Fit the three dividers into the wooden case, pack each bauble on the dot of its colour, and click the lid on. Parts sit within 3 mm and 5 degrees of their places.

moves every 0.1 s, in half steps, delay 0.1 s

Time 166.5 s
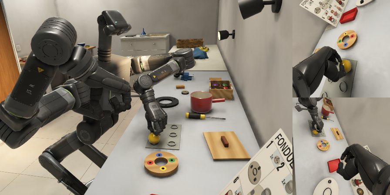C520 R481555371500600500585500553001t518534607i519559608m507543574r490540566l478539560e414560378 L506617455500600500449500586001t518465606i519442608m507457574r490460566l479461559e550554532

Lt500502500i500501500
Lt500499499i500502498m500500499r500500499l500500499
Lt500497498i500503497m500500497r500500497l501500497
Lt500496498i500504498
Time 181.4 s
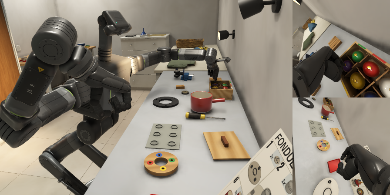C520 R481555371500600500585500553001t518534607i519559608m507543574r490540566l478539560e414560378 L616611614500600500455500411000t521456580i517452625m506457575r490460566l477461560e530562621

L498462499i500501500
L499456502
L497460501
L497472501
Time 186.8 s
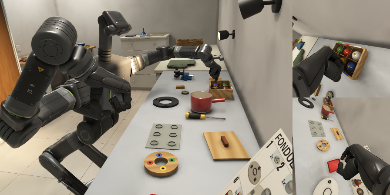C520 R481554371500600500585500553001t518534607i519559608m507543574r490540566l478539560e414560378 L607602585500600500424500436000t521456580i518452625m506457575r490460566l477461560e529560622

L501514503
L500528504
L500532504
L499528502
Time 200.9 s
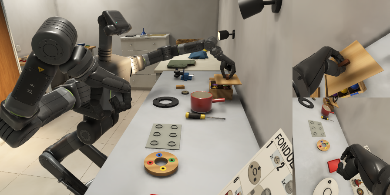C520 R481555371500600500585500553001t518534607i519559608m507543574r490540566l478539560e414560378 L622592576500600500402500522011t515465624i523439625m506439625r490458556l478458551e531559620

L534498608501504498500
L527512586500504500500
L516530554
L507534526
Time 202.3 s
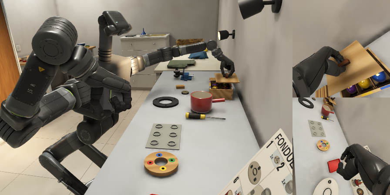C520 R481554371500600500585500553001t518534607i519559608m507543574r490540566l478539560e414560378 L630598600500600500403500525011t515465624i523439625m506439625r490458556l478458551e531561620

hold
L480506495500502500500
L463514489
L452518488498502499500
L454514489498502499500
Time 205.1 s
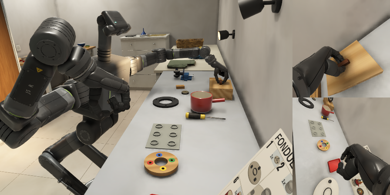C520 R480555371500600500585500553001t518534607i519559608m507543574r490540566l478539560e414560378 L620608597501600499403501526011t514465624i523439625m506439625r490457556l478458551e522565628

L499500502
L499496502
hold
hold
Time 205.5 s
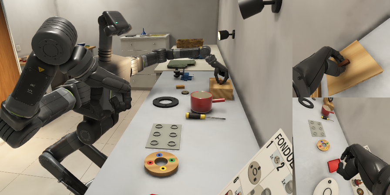C520 R481554371500600500585500553001t518534607i519559608m507543574r490540566l478539560e414560378 L620607597500600499403500526011t515465624i523439625m506439625r490457556l478458551e522565628

hold
hold
L499496502
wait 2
Lt501491498i500504499m500504499
L499498502t499500500i499500500m500501500
Lt500501500i500499500m500499500
Lt500501500i500498500m500498500
Lt500501500i500498500m500498500
Lt500502500i500497500m500497500
Lt500504500i500497500
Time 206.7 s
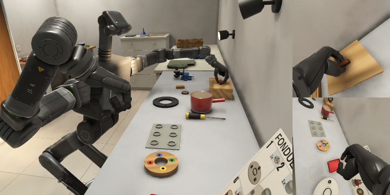C520 R481554371500600500585500553001t518534607i519559608m507543574r490540566l478539560e414560378 L620607598500600499403500526016t515467625i523436626m506436625r490457556l478458551e522565628

Lt500505500m500499500
Lt500504499
hold
L497496501
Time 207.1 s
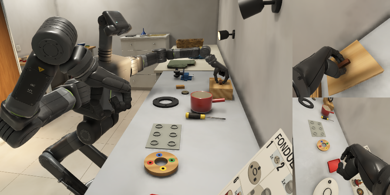C520 R481554371500600500585500553001t518534607i519559608m507543574r490540566l478539560e414560378 L620607598500600499403500526023t515472624i523434626m506435625r490457556l478458551e522565628

L497494501t500499501
L499486502t500500501r500500501l500500501
L500478500r500502503l501501504
L498468499m500499500r500503504l501503504
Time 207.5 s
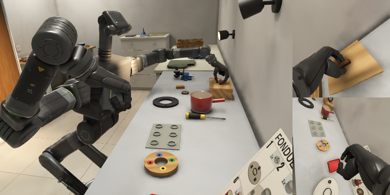C520 R481554371500600500585500553001t518534607i519559608m507543574r490540566l478539560e414560378 L620606598500600499403500526023t515472624i523434626m506435625r490457557l478459551e522565628

L498464499r500500504l500501504e503484499
L497454501i501500500r500500503l500500503e504484497
L499442502r500500502l501500503
L497434501r500500502l501500502
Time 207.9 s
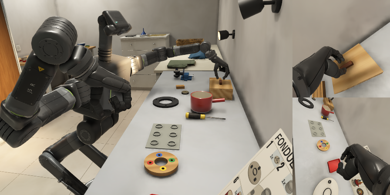C520 R481554371500600500585500553001t518534607i519559608m507543574r490540566l478539560e414560378 L620599598500600499403500526023t515472625i524434626m506434625r490459562l478460556e523562627

L500428500r500500502l500500502
L498430499r500500502l500500502
L498440499r500500502
L497458501
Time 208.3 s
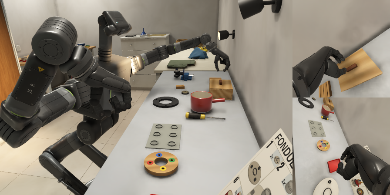C520 R481554371500600500585500553001t518534607i519559608m507543574r490540566l478539560e414560378 L620584598500600499403500526023t515472625i524434626m506434625r490459564l478461559e525559625

Lr500501501
L499494502r500501501
hold
hold
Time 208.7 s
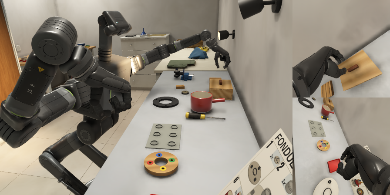C520 R481554371500600500585500553001t518534607i519559608m507543574r490540566l478539560e414560378 L620582598500600499403500526023t515472625i524434626m506434625r490460566l478461559e526559625

hold
hold
hold
L498498499
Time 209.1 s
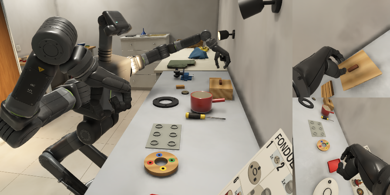C520 R481554371500600500585500553001t518534607i519559608m507543574r490540566l478539560e414560378 L620582598500600499403500526023t515472625i524434626m506434625r490460566l478461559e526559625

hold
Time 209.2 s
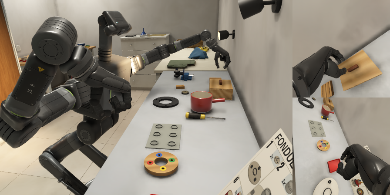C520 R481554371500600500585500553001t518534607i519559608m507543574r490540566l478539560e414560378 L620582598500600499403500526023t515472625i524434626m506434625r490460566l478461559e526559625

hold
hold
hold
hold
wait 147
done
